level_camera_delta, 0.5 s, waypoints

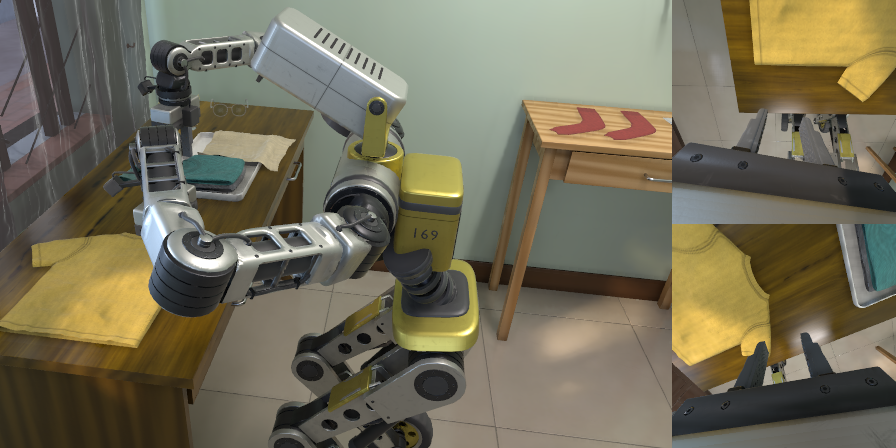R -310 530 1142, 0 100 0, 33 0 94, 44. L -254 576 824, 0 100 0, 33 0 94, 44. Base. Camera 1484, 2 51 86, 100 -5 0

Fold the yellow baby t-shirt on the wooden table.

R530577438500570500499 L462556483500570500491 B500500500
